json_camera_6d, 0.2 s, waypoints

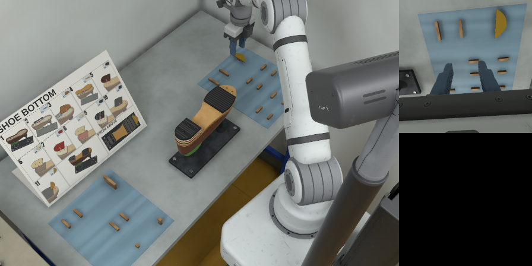R 133 -297 1615, 0 60 80, 65 -61 46, 41. Base. Camera 1272, 1 -59 -80
{"arm": {"position": [0.133, -0.297, 1.615], "rotation": [-0.762, -0.521, 0.384, 0.648, -0.609, 0.458], "gripper": 0.041}, "base": [0.000, 0.000, 0.000]}

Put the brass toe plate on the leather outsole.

{"arm": {"position": [0.144, -0.317, 1.666], "rotation": [-0.761, -0.524, 0.382, 0.649, -0.612, 0.453], "gripper": 0.041}, "base": [0.000, 0.000, 0.000]}
